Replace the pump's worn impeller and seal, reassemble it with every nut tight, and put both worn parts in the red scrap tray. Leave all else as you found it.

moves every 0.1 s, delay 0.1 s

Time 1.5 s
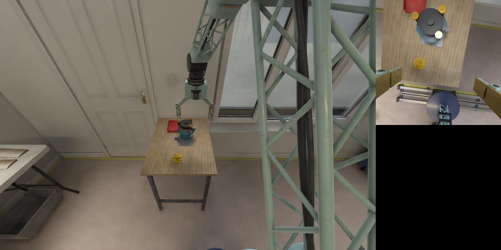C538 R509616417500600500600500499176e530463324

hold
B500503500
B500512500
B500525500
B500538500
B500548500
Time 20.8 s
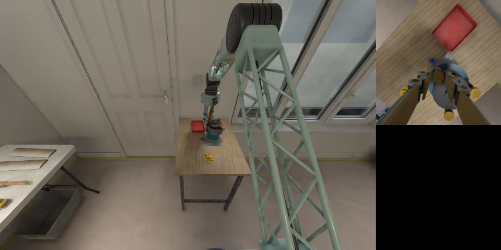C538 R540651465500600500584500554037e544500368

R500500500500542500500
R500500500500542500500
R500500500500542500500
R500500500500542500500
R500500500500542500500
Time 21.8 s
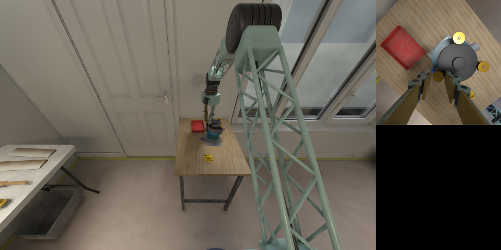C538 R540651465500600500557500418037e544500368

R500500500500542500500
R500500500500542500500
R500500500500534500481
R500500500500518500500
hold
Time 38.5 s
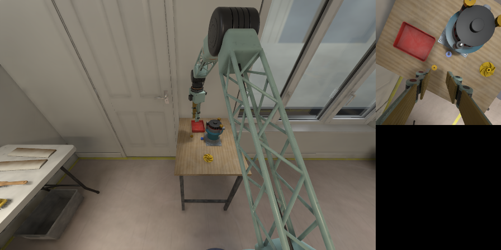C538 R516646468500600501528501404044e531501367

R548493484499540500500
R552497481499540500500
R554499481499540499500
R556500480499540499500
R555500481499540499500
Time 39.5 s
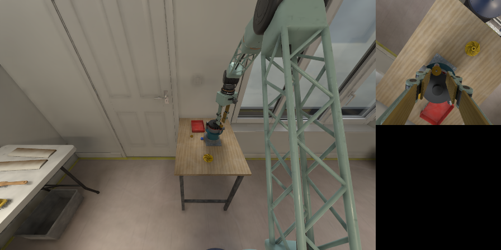C538 R565644450499600501410499456044e558487357

hold
hold
R500501500
R500507500
R500513501
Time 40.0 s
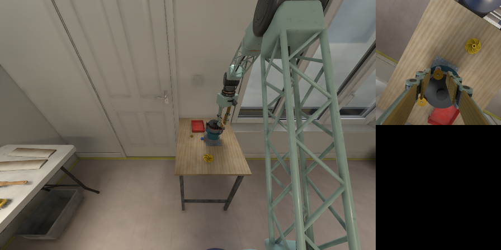C538 R566646450500600500407500463044e559488358

R499514501
R499509500500500500474
R500503500
hold
R500500500
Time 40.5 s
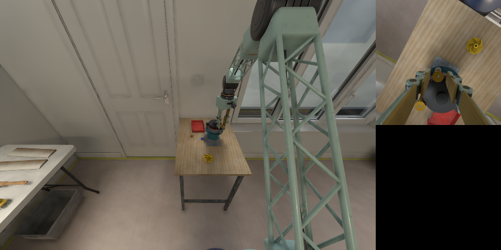C538 R566651450500600500407500463044e559491360

hold
hold
R500500500500497500500
R500500500500483500500
R500500500500467500500
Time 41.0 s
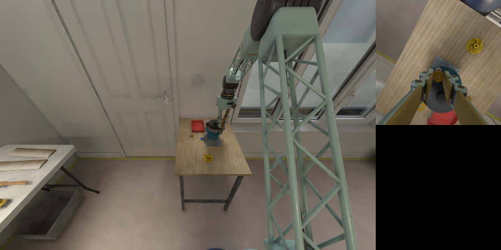C538 R566651450500600500408500462027e559491360

R500500500500458500500
R500500500500457500500
R500500500500458500500
R500500500500458500500
R500500500500457500500
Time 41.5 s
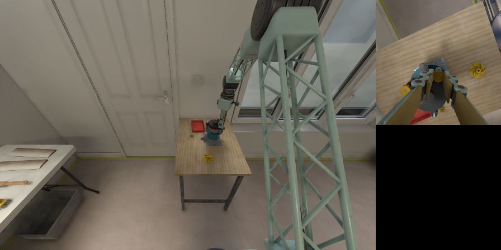C538 R566651450500600500453500412027e559491360

R500500500499457500500
R500500500499457500500
R500500500500458500500
R500500500500458500500
R500500501500458500500
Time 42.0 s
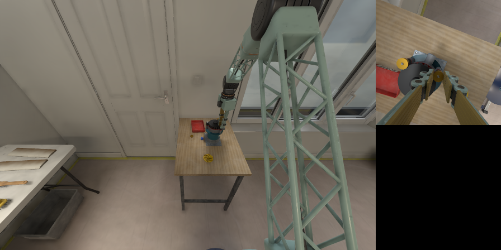C538 R566651450500600500528500404027e559491360

R500500501500457500500
R500500501500457500500
R500500501500457500500
R500500501500457500500
R500500501500458500500
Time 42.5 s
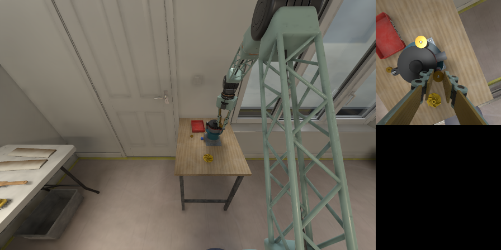C538 R566651450500600500587500450027e559491360

R500500501500458500500
R499500501500457500500
R499500501500457500500
R499500501500457500500
R499500501500458500500
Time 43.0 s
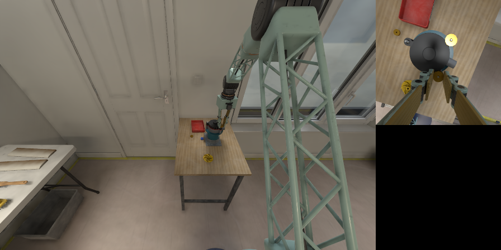C538 R566651450500600500597500525027e559491360

R499500501500458500500
R499500501500458500500
R499500501500457500500
R499500501500457500500
R499500501500457500500
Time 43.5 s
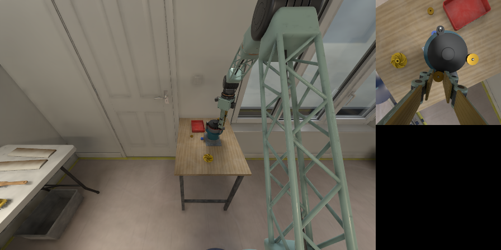C538 R566651450500600500552500585027e559491360

R499500501500458500500
R499500500500458500500
R499500500500457500500
R499500500500457500500
R499500500500457500500
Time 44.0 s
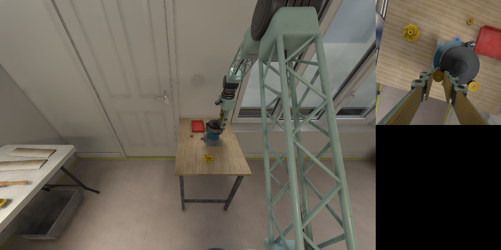C538 R566651450500600500478500598027e559491360

R499500500500458500500
R499500500500458500500
R499500500500457500500
R499500500500457500510
R499500500500468500500
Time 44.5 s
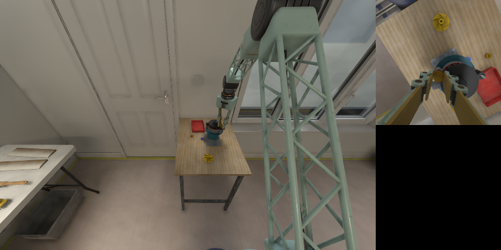C538 R566651450500600500416500555027e559491360

R499500500500485500500
hold
hold
R500500500500511500500
R500500500500527500500
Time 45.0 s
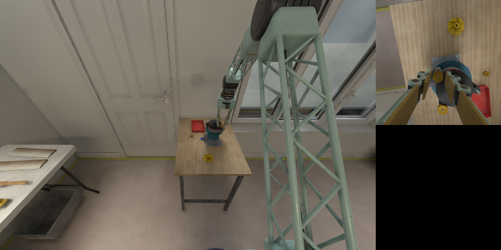C538 R566651450500600500404500528037e559491360

R500500500500539500500
R500500500500543500500
R500500500500542500500
R500500500500542500500
R500500500500542500500
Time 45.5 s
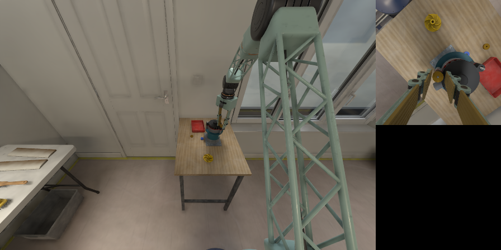C538 R566651450500600500439500580037e559491360

R500500500500542500500
R500500500500542500500
R500500500500542500500
R500500500500542500500
R500500500500542500500
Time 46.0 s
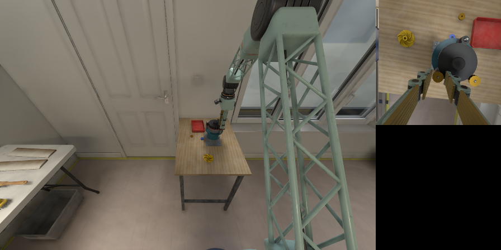C538 R566651450500600500511500599037e559491360

R500500500500543500500
R500500499500543500500
R500500500500542500500
R500500500500542500500
R500500500500542500500
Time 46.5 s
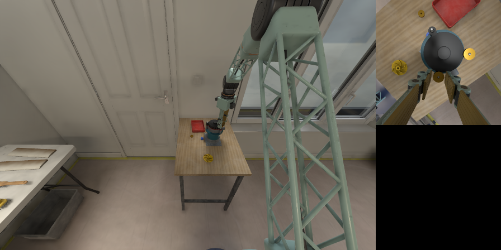C538 R566651450500600500577500564037e559491360

R500500500500542500500
R500500500500542500500
R500500500500542500500
R500500500500542500500
R500500500500542500500
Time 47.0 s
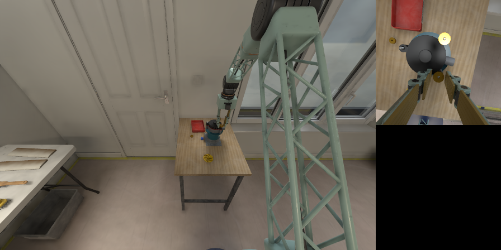C538 R566651450500600500600500492037e559491360

R500500500500542500500
R500500500500542500500
R500500500500542500500
R500500500500542500500
R500500500500542500500
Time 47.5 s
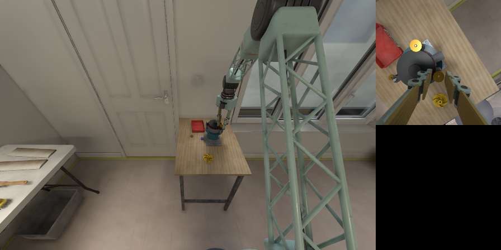C538 R566651450500600500567500425037e559491360

R500500500500542500500
R500500500500542500500
R500500500500542500500
R500500500500541500500
R500500500500528500500
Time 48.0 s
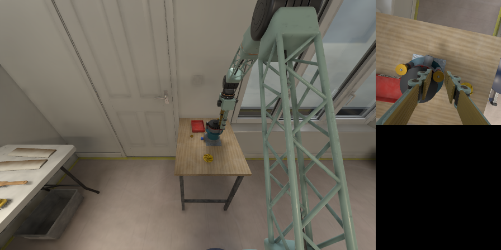C538 R566651450500600500497500400037e559491360

R500500500500512500500
hold
R500500500500500500500
hold
R500500500500500500481
hold
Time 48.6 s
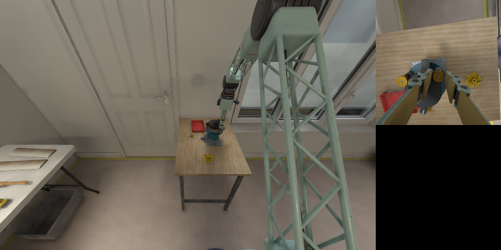C538 R566651450500600500471500404037e559491360

hold
hold
R500500500500499500500
R500500500500486500500
R500500500500470500500
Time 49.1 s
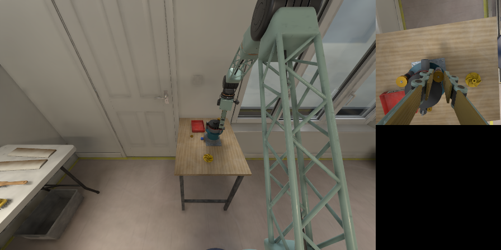C538 R566651450500600500472500404027e559491360

R500500500500460500500
R500500500500458500500
R500500500500458500500
R500500500500457500500
R500500500500457500500
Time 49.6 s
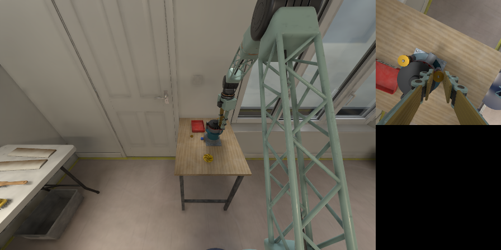C538 R566651450500600500536500407027e559491360

R500500501500458500500
R500500501500458500500
R500500501500458500500
R500500501500458500500
R500500501500458500500
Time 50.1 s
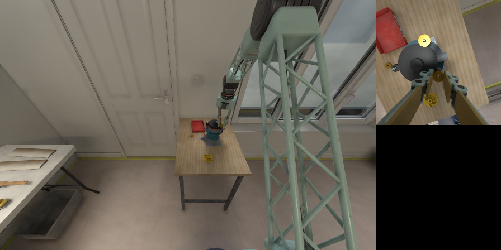C538 R566651450500600500591500458027e559491360

R500500501500458500500
R500500501500458500500
R500500501500458500500
R500500501500457500500
R499500501499458500500
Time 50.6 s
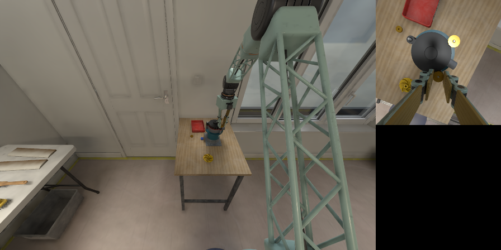C538 R566651450500600500595500532027e559491360

R499500501499458500500
R499500501500458500500
R499500500500457501500
R499500500500458501500
R499500500500458501500
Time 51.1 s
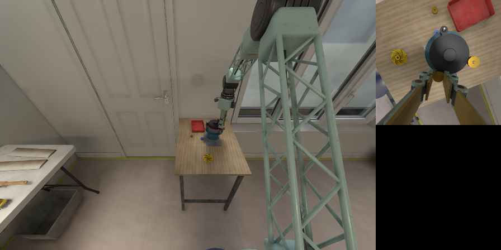C538 R566651450500600500546500589027e559491360

R499500500500458501500
R499500500500457501500
R499500500500457501500
R499500500500458501500
R499500500500458501500
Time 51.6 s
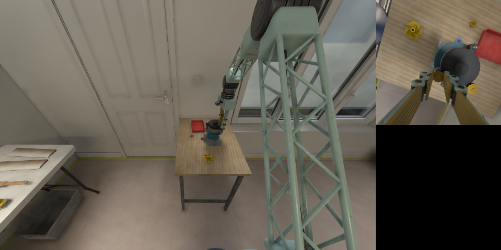C538 R566651450500600500471500596027e559491360

R499500500500458500500
R499500500500458500500
R499500500500458500500
R499500500500460500510
R499500500499475500500
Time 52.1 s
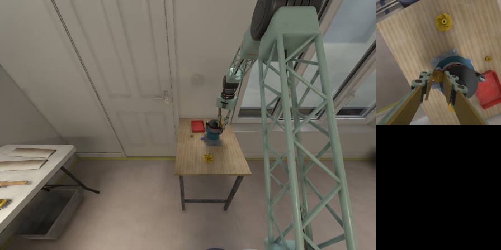C538 R566651450500600500413500549027e559491360

R499500500499490500500
R500500500500499500500
R501500500500503500500
R500500500500518500500
R500500500500533500500
